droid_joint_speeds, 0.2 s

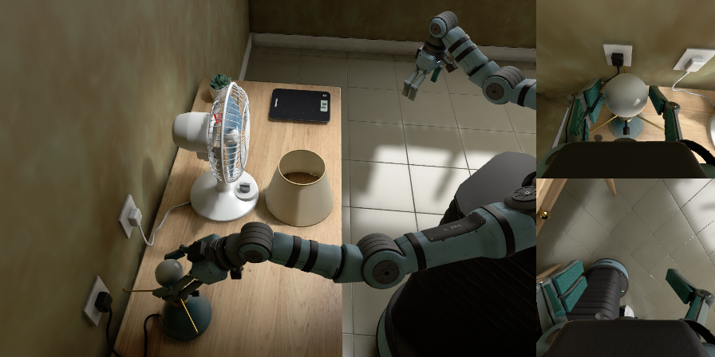R joints 69 0 46 0 -115 0, 552 -212 159, 0 0 -100, 0 -100 0, 120. L joints 52 59 40 26 -52 9, 455 782 225, 52 62 -59, 77 -64 0, 74. Torso joints 281. Camera 0 880 1047, 50 -40 -77, -63 -78 0

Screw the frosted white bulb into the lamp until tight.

[0.00, 0.00, 0.01, 0.00, -0.01, 0.00, 0.00, 0.29, -0.58, -0.10, -2.21, -0.18, 1.98, 0.38, 0.000]
